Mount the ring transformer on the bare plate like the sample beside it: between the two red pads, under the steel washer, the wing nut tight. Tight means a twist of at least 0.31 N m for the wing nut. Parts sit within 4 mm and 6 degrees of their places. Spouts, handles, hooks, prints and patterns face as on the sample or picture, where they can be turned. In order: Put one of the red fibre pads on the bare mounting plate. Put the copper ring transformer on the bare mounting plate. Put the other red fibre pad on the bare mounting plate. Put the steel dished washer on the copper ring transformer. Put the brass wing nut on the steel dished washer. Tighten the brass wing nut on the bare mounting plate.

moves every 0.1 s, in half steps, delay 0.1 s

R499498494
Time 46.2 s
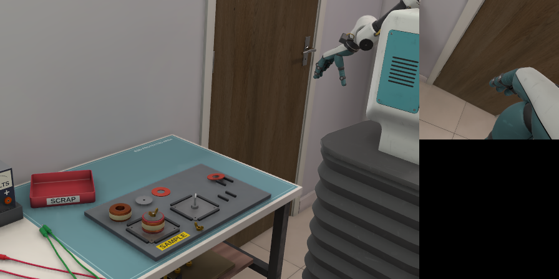C522 R612615687500600500432500574096t515488623i521606624m504606625r487607622l472604602e667518616

B500501503
B499504511
B498509523
B496514536
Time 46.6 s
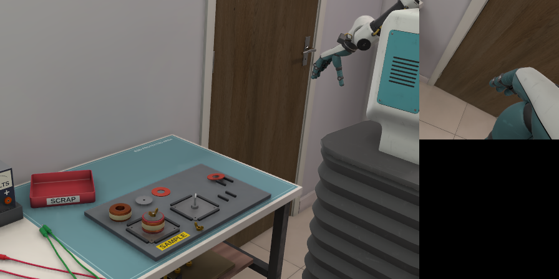C522 R606615686500600500430500571096t515488623i521606624m504606625r487607622l472604602e662518616

B495518547
B494522557
B493525565
B492527572
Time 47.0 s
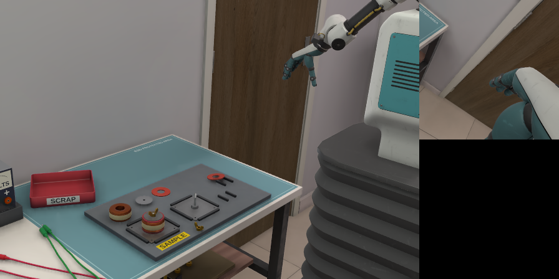C522 R574614675500600500420500559096t515488623i521606624m504606625r487607622l472604602e640518614

B491529577
B490530581
B490530581
B491530580
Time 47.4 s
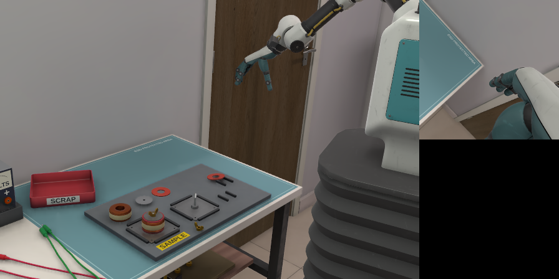C522 R531615650500600500408500540096t515488623i521606624m504606625r487607622l472604602e610518606

B491530580
B491528576
B492526570
B494524562
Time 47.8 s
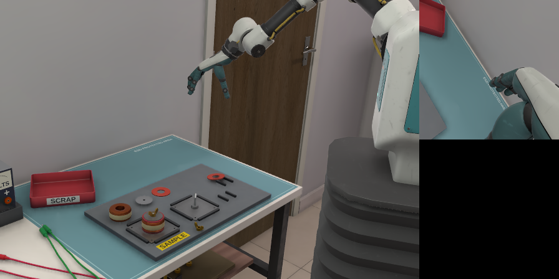C522 R497615617500600500402500519096t515488623i521606624m504606625r487607622l472604602e583518592

B495520553
B495516543
B496512532
R504496499 B498508519
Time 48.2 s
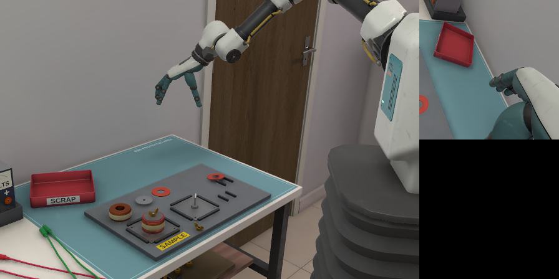C522 R480615595500600500400500506096t515488623i521606624m504606625r487607622l472604602e568518581

hold
hold
hold
hold
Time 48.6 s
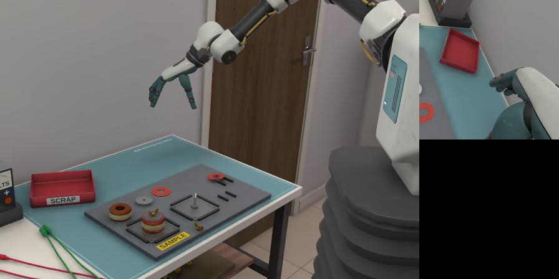C522 R479615593500600500400500504096t515488623i521606624m504606625r487607622l472604602e567518580

hold
hold
hold
hold
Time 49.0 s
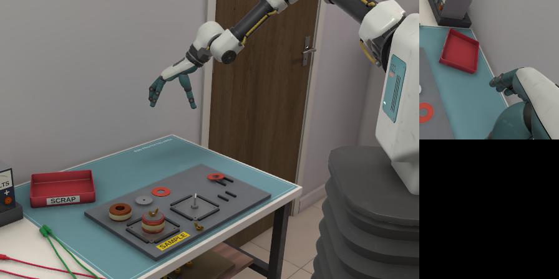C522 R478614593500600500400500504096t515488623i521606624m504606625r487607622l472604602e567518580

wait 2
Ri499500500m500491500r500498500
Ri497500500m500470494r500475500l501490505
Ri495500500m501448474r501445484l504460505
Ri495500500m502451454r502442458l507438483
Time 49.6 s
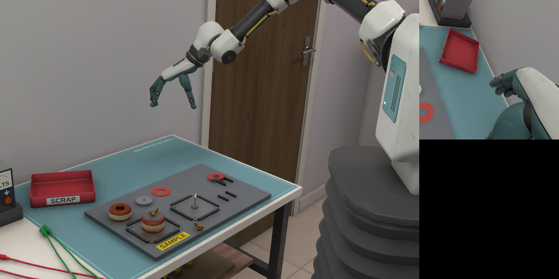C522 R478615593500600500400500504096t515488623i520606624m504592624r487598622l472602604e567518580

Rm502472459r502465448l506450456
Rm501492477r501489468l503479457
Rl500499478
Rm500500498r501500498l500501494
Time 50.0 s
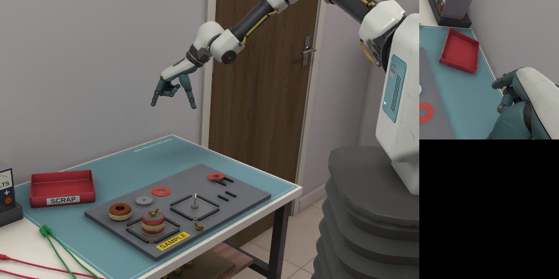C522 R478614593500600500400500504072t515488623i515605624m506544576r490540571l479538565e567518580

Rr501500498
R505496497r500500498l501500498
R506494501r500500497l500501497
R508492510502500502500l500500498
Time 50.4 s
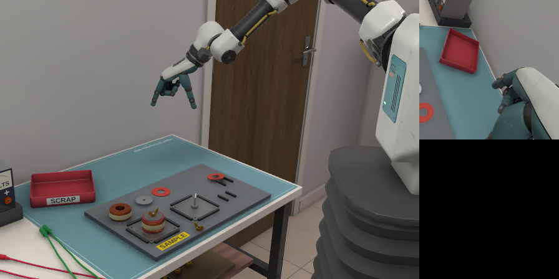C522 R479614593500600500400500504072t515488623i515605624m506544575r490540568l479539561e567518580

R513490519504502503500l500500499
R517490528506502503500
R520488534506502503500
R521488538505502505500
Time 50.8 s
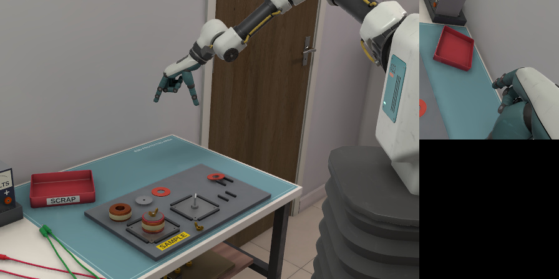C522 R481613599498600503400498505072t515488623i515605624m506544575r490540567l479539560e573520583

R525488543505502505500
R530492548505502505500
R535494551508504503500
R537500552506504503500
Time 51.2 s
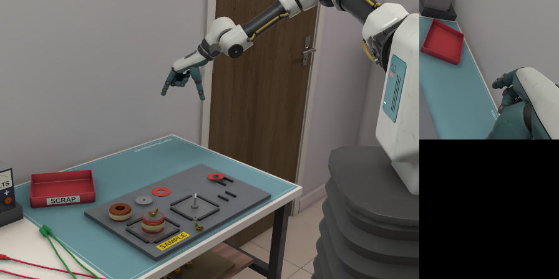C522 R486611610495600507400494507072t515488623i515605624m506544575r490540567l479539560e583526589

R540506550506502503500
R540514546506502503500
R543522540504502503500
R542530536
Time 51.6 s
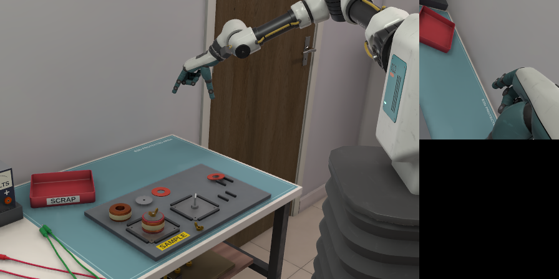C522 R493614620493599509401492509072t515488623i515605624m506544575r490540567l479539560e591534593

R540536528502500502500
R535540521502498500500
R530542516502498498500e529588497
R523538516505496497500
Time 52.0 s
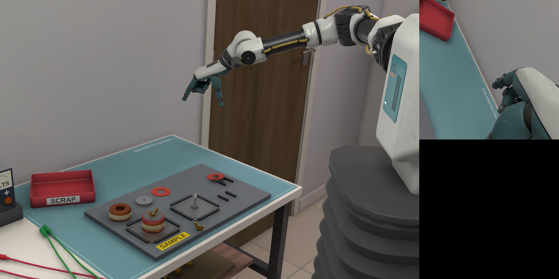C522 R501623627492599511401492508072t515488623i515605624m506544575r490540567l479539560e602555595

R517542507503496496500
R507546495503492494500
R497548481501490494500
R486550465497486493500
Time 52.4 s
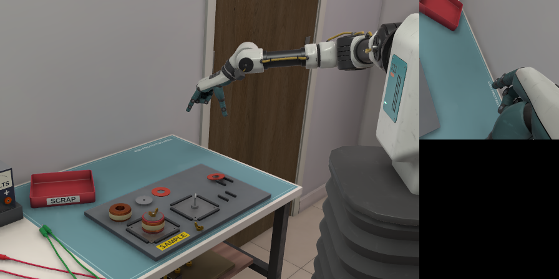C522 R502633627495599511400495502072t515488623i515605624m506544575r490540567l479539560e603575591

R476550453495484493500
R466546441495482493500
R457538433495478493500
R453532424495476495500
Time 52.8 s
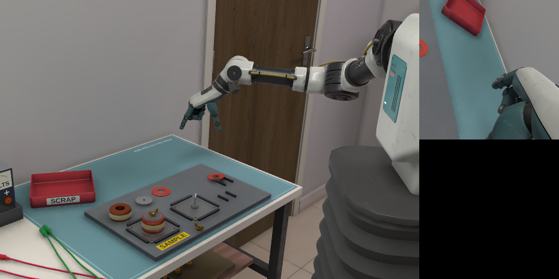C522 R496643616499600507401500489072t515488623i515605624m506544575r490540567l479539560e593593582

R448524417494474497500
R448516415494474497500
R447506413494474497500
R450500418496474499500
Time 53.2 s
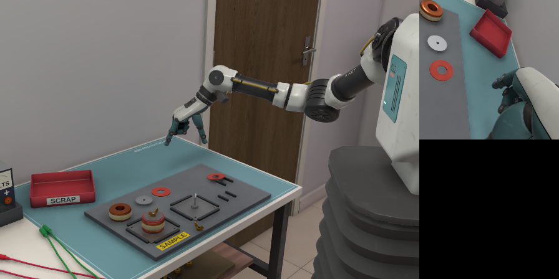C522 R487648601500600504404501473072t515488623i515605624m506544575r490540567l479539560e583601574

R454496420496474499500
R458492427496476499500
R464488432498478500500
R470486442498482502500
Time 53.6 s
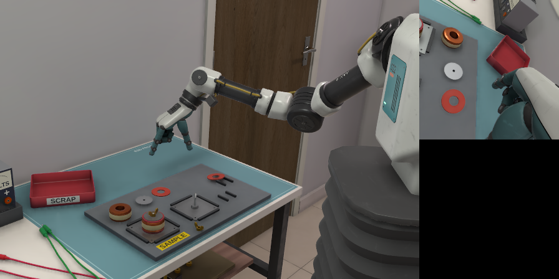C522 R476647584501600501411501455072t515488623i515605624m506544575r490540567l479539560e568605563

R476486453498486502500
R482488464500488500500
R489490474500492500500
R497492485
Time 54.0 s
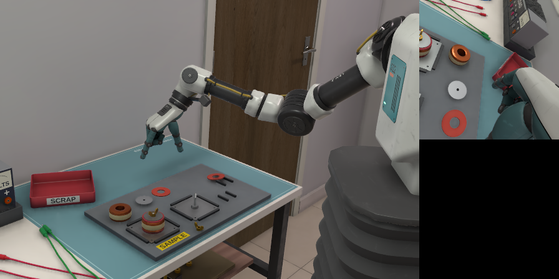C522 R472646576500600500415500447072t515488623i515605624m506544575r490540567l479539560e563605558

R501494494
hold
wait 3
R503494496
hold
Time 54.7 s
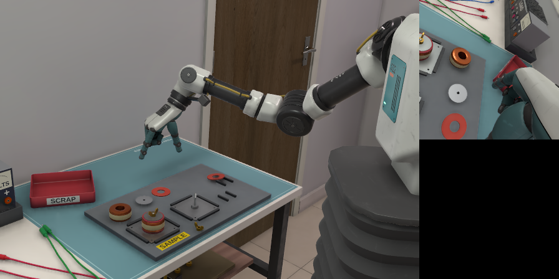C522 R472645576500600500415500447072t515488623i515605624m506544575r490540567l479539560e563605558

R503494496
hold
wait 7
R503512496500502500500t500509502i500485502
R505532497500508500500t500512501i500482498
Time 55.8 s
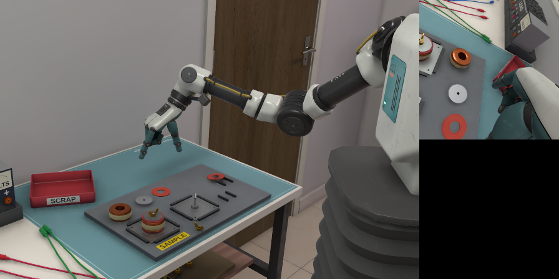C522 R472646575500600500415500447067t515490624i515601625m506544575r490540567l479539560e563605558

R505554497500512500500t500513501i500486495
R503566496500514500500t500509497i501488483
R503572494500516500500t500509492i500496493
R503570494502516502500t500512484i500497493
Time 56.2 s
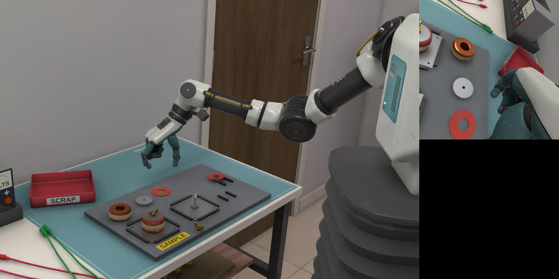C522 R472659575501600499410500456041t516506622i516581612m506544575r490540567l479539560e564609554

R505554497502512502500t501509492i500499500m500500499r500501499l500500499
R505540497502508500500t500500503i501495496m500500497r500500497l500500498
R502518498t500499500i501499497m500499500r499500500l501500500
R501504496500502500500t499500497i500501500m500500501r500500501l500500501
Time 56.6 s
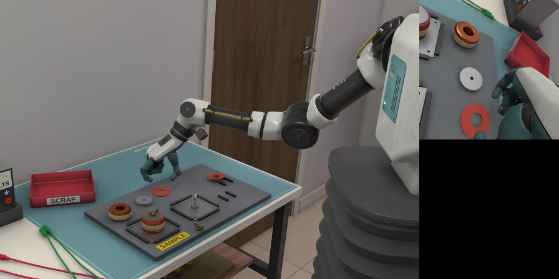C522 R472669575500600500408500462033t516512616i516578609m506543573r490540565l479539559e565611552

Rt499503495i499501502m500500499r500501499l500500499
Rt500501496i500500499m500500501r500501500l500500501
R502500498t499499501i500498498m500500501l501500500
R502522498t500498502i500499500m500500501r500500501
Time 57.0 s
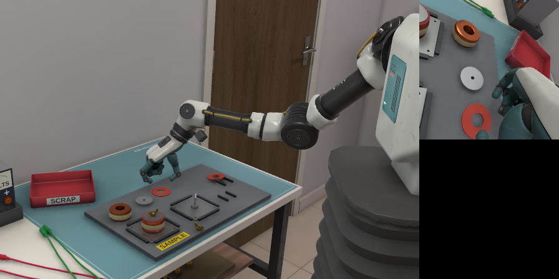C522 R472669575500600500408500462032t515514611i516578609m506543574r490541566l479539560e565611551

R502542498t500497502i500503503
R502540498t500498501i499505505
R502526500
R502514498
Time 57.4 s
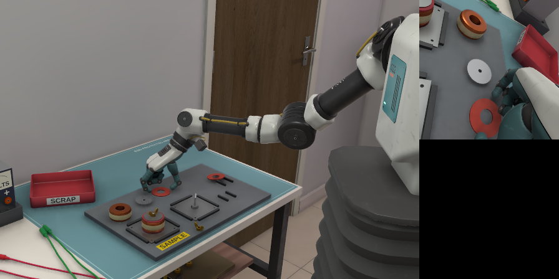C522 R472677575500600500408500462037t515511613i515583614m506543574r490541566l479539559e562611550

R503510496t499500500
R505510497t499500501
hold
hold
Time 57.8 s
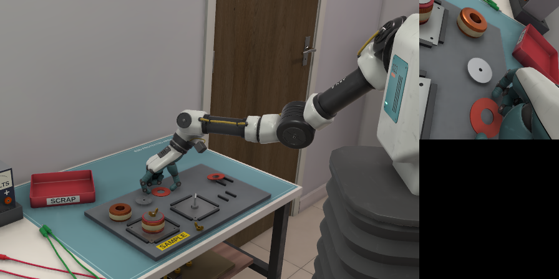C522 R472677575499600500407500462037t515511613i515582614m506543574r490541566l479539559e561610549

R505512497t501505495i501495494
R505514497t501505494
R503512496500500500500t501505495i501496495
Rt500500499i500501500
Rt500502501i500498501m500500499r500500499l500500499
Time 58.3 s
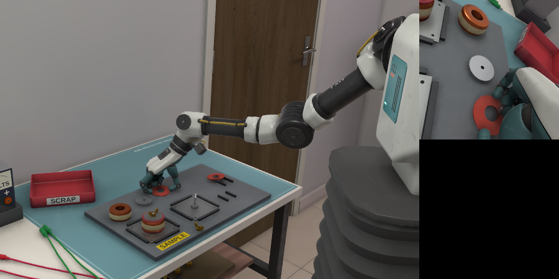C522 R472679575500600500407500462029t516516607i516578607m506543574r490541566l479539559e561610549

Rt500503501i500497501m500500497r500500497l500500497
hold
Rt501505499i501496499m500500497r500500497l500500497
Ri501496499m500500497r500500497
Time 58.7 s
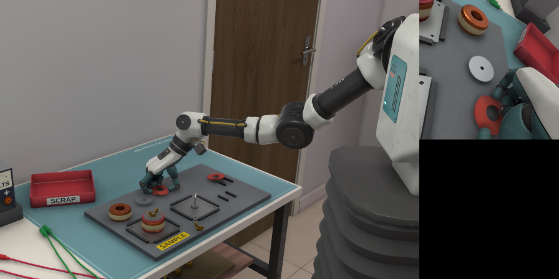C522 R472678575499600500407500462027t516518607i516576608m506543572r490540563l479539557e561610549

R505496497m500500497l500501498
R505488497t500501500i500499500m500500497r500501498
R504480499t500501500i500499500m500500499r500501499
R504476499m500500501r500500501l500500501
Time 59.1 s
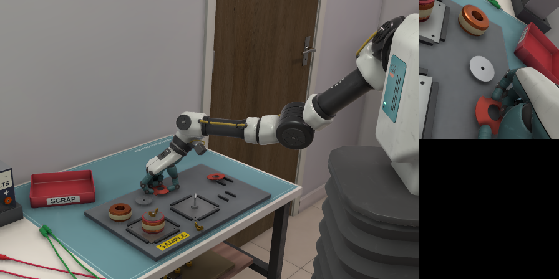C522 R472678575500600500408500462024t516520607i517574607m506544568r490541560l479540554e562611550

R503472496
R503474496m500500502r500500502l500500502
R502480498i500499500m500500502
Rr500500502
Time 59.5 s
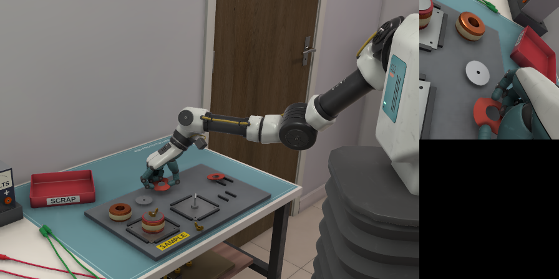C522 R472673575500600500407500462024t516520607i517574608m506543570r490541562l478540556e564611551

Rm500500501l501499501
Rm500500501
R503496496
R512490488496506499500
R526484478492512497500
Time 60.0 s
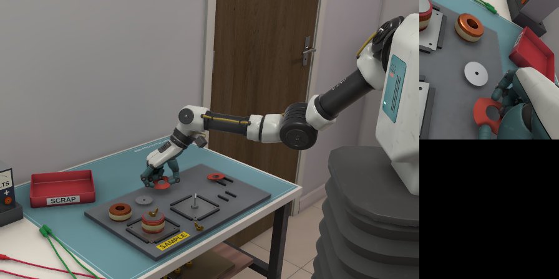C522 R472673575500600500407500462023t516520607i517574608m506543571r490541563l479539557e565612551

R543480467489518496500m500500501l500500501
R555476455487522496500
R567470443484524497500
R575468436482524497500
